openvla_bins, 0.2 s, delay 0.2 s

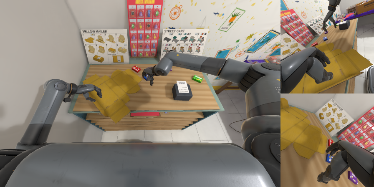R 57 -103 699, 1 53 85, -50 -74 46, 78, tips 17 -1 123, 28 94 125, 6 94 125, -17 95 121. L -292 29 627, 20 62 76, -69 64 -34, 28, tips 16 -25 123, 26 -70 125, 6 -69 125, -15 -70 121. Base. Head 0 58. Camera 676, 0 -53 -85

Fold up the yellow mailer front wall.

128 128 128 128 128 128 208 128 128 128 128 128 128 128 128 128 128 128 128 118 128 128 143 129 137 76 128 128 128 128 128 128 128 128 128 128 128 128 128 128 128 128 128
